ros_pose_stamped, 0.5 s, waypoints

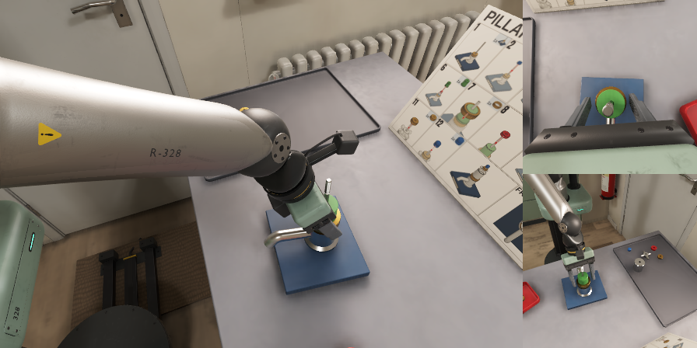R 672 -56 99, 43 0 -90, 1 -100 1, 69. Base. Camera 527 -292 530, 13 63 -76, 95 -31 -9
pose: {position: {x: 0.6724, y: -0.0558, z: 0.0988}, orientation: {x: 0.975, y: 0.004, z: 0.222, w: 0.002}}
gripper: {position: 0.0692}
base: {forward: 0.0000, left: 0.0000, turn_left: 0.000}

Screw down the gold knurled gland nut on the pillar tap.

pose: {position: {x: 0.6739, y: -0.0572, z: 0.0998}, orientation: {x: 0.968, y: 0.110, z: 0.224, w: -0.024}}
gripper: {position: 0.0302}
